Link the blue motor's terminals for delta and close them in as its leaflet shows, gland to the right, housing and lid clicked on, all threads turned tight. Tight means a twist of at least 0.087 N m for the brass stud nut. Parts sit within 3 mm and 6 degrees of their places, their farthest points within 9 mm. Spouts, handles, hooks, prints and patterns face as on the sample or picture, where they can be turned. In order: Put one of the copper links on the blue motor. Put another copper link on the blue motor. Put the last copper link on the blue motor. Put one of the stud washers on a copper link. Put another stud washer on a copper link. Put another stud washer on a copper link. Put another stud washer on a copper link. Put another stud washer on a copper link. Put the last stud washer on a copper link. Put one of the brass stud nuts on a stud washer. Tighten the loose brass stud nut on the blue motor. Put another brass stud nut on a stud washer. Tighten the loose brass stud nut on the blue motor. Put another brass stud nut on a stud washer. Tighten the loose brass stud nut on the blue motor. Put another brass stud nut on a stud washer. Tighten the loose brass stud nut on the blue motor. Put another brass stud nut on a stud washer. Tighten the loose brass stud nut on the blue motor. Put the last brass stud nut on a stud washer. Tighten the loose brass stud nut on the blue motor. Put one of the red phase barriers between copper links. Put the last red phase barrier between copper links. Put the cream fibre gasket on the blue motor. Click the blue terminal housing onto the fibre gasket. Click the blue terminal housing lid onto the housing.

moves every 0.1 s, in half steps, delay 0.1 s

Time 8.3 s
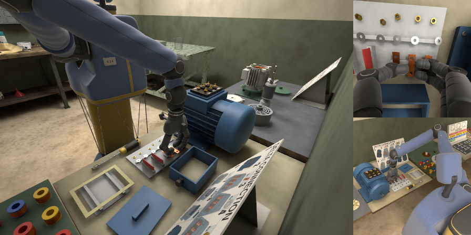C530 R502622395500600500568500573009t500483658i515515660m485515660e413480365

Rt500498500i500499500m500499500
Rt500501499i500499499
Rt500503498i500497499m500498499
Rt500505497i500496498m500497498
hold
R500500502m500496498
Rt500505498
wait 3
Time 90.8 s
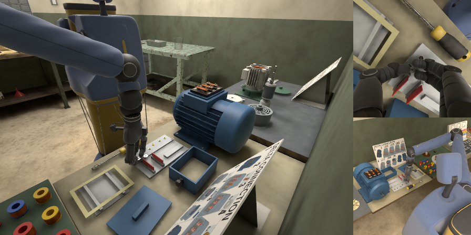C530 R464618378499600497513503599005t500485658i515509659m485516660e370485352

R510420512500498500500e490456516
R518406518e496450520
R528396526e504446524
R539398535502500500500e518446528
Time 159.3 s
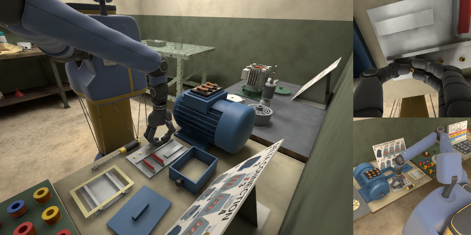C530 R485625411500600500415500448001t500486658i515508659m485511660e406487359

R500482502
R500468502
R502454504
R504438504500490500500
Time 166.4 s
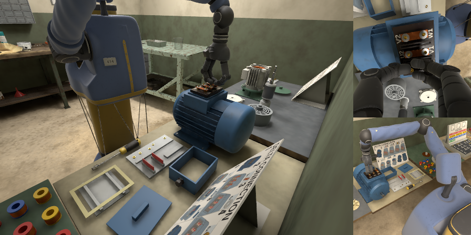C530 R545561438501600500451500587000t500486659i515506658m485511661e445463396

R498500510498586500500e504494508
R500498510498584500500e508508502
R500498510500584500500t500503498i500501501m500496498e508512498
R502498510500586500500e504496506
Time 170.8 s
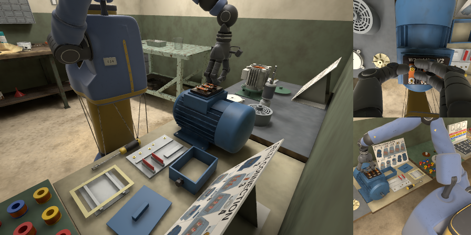C530 R549561438500600500436500423009t500483659i515514660m485515660e441424448

R502500508500420500500e506508490
R500502508500432500500e506508486
R498502506500448500500t500506500i500495501m500495500e506510480
Re506512476
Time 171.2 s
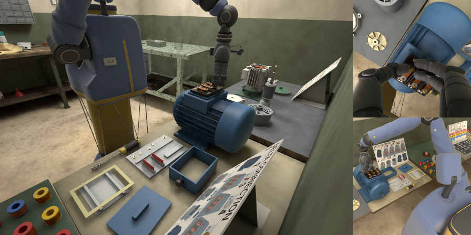C530 R549561439500600500493500400009t500483659i515514660m485515660e441425445

R500500502500498500500t500506500i500495500m500495500
Rt500500499i500495499
Rt500502498i500499499m500498499
Rt500504496i500498498m500496497
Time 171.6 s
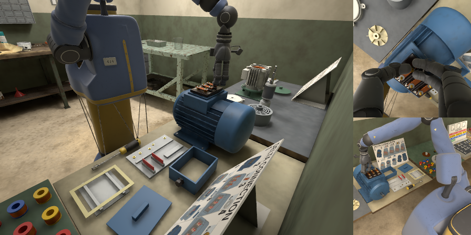C530 R549561439500600500498500400001t500487660i515509660m485512661e441425443

Rt500506496i500498498m500495497
R500498502500506500500e504510482
R500496500500526500500i500498499m500494497e503518464
R500498498500552500500t500506497
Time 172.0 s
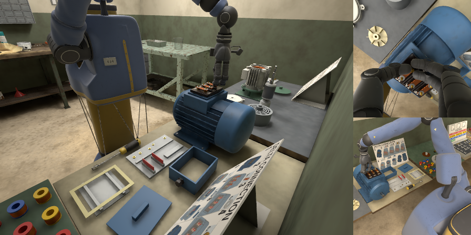C530 R549562439500600500494500400000t500487659i515506658m485512661e441426442

R498498498500580500500
R496498496500600500500
R494498496500606500500
R494500498498608502500
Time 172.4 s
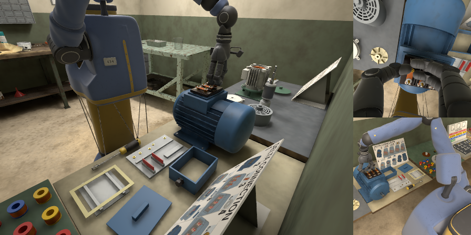C530 R549561438501600500437501423000t500488659i515505658m485513661e441430432

R492500500498608502500
R492500502500608500500e505534452
R490500502500608500500e503532454
R490500504500608502500
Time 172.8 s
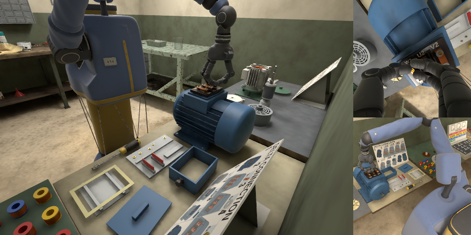C530 R547561437501600500400501492000t500488659i515505658m485513661e440436420

R492500506500606502500
R492500508498602502500
R494500510498602500500e510536468
R494500512500602500500e510536470
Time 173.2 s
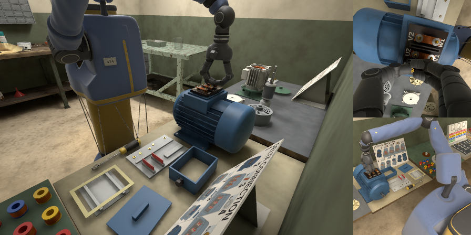C530 R546561438500600500424500564000t500488659i515505658m485512661e441444411

R496500512500602500500m500492496e512538470
R498500512500602502500m500493496e516540474
R500500512500600502500e516538476
R500500512500598500500e516536478
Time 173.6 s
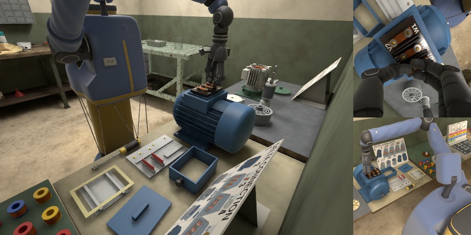C530 R545561439500600500499500600000t500487659i515505658m485512661e443453403

R502500512500598500500e516536480
R504500512500598500500e518536484
R504500512500598502500e518536488
R506500510500598502500e520536490
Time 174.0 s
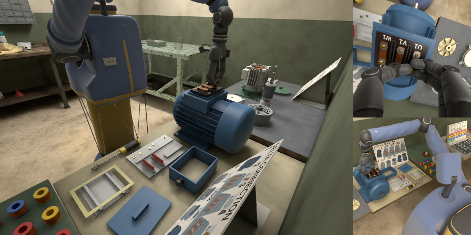C530 R545561440500600500559500581000t500488659i515505658m485512661e444458400

R506500510500598500500e518534490
R508500508498596500500e516532490
R508502506498596500500e516524496
R508500506500594500500e512516498
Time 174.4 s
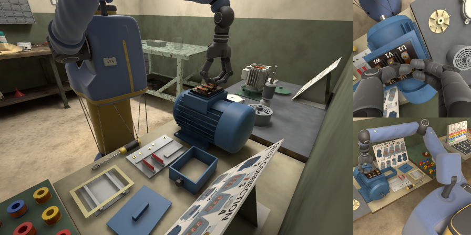C530 R547561441500600500598500521000t500487659i515505658m485512661e447464397

R508500504500592500500e510518496
R506500504500580500500e506504504
R506500502500562500500t500505497e498478516
R504500502500542500500t500502499m500497498e496470520
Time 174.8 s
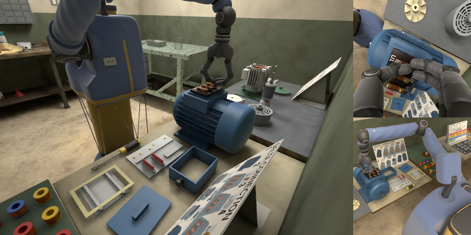C530 R548561441500600500589500455000t500487659i515505658m485512661e448464398

R502498504500522500500t500499500m500501500e496478514
R500496504500492500500t500498500i500502500m500502500
R498494504500462498500t500496500i500504500m500503500
R496494504500434498500t500496500i500507501m500504500e492476512
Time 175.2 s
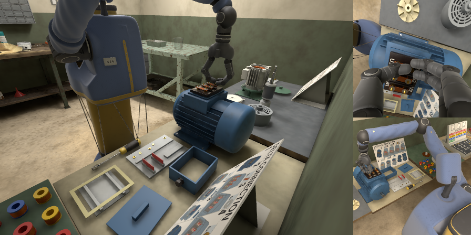C530 R548561441500600500588500453001t500486659i515506658m485513661e448460401

R494494504500410500500i500507502m500502500
R492494504500400500500
R492498502500396500500i500504501m500499499e488468520
R494498498500396500500e486464524
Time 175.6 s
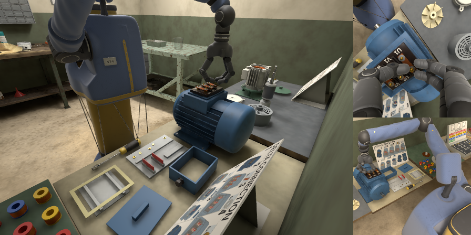C530 R547561441500600500599500517009t500483659i515513660m485516661e445454404

R494496500500394500500
R494496500500396500500e488468524
R496498498502396500500
R498498496502396500500e490468528
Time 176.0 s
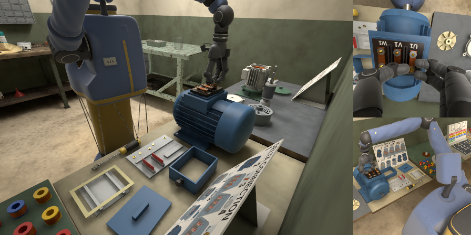C530 R545561441500600499558501581010t500483659i515515660m485515660e442446409

R498498494500396498500
R498496496500398498500
R500496496500396500500e495470538
R502498496500394500500
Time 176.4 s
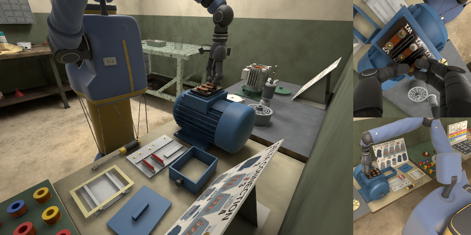C530 R545561439500600500485500599010t500483659i515515660m485515660e440439415

R504498496500392500500e499472546
R504498496500392500500
R504496498500392500500
R506496500500392498500e503476548
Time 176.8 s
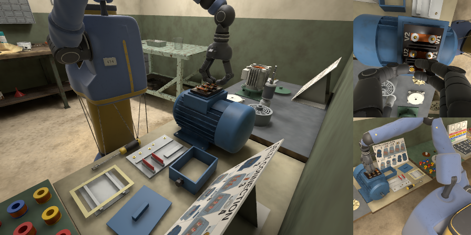C530 R546561438499600500418500558010t500483659i515515660m485515660e439432426

R508496500502392498500
R508498502500390500500e509480554
R508498502500390500500e511482556
R506498506500392498500e509486556
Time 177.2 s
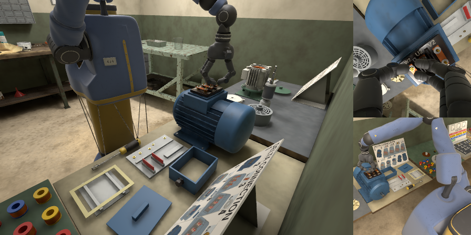C530 R548561437500600499405499470010t500483659i515515660m485515660e440425441

R504498506502404498500
R504496506502412500500e508498526
R504496504500416500500e508504504
R504500506500416500500e506508490
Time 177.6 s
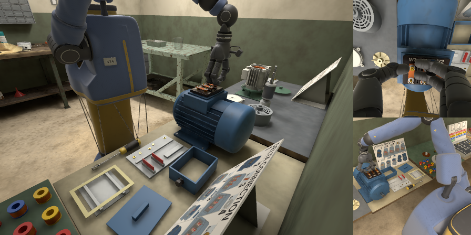C530 R549560438500600500439500421010t500483659i515515660m485515660e441424448

R502500506500420500500e506504496
R500500506500428500500e506504498
R498502508500440500500t500504499i500497500m500497500e504508486
R498502506500468500500t500506499i500495500m500495500e504512476
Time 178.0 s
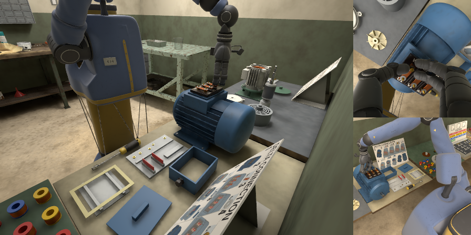C530 R549561439500600500491500400010t500483659i515515660m485515660e442424447

R500500502500494500500
Rt500504500i500495500m500495500
Rt500499500i500495500m500501500
Rt500501498i500500499m500498498
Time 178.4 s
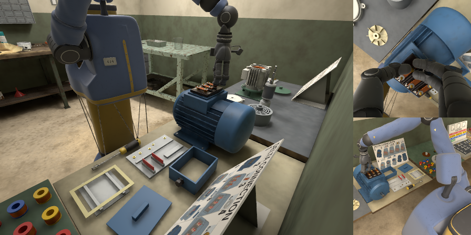C530 R549561439500600500498500400001t500487659i515510660m485512661e442425444

Rt500503497i500500498m500496497
Rt500505497i500499498m500495497
hold
R500498502500510500500e502512474
R498498500500532500500m500494498e501518458
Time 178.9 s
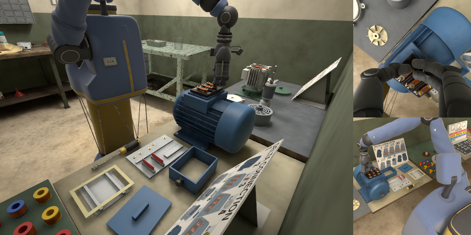C530 R549562439500600500498500400000t500487658i515508658m485512660e442425445

R498498498500558500500i500499500
R496498496500584500500t500505497
R496498496500600500500
R494498498500608500500
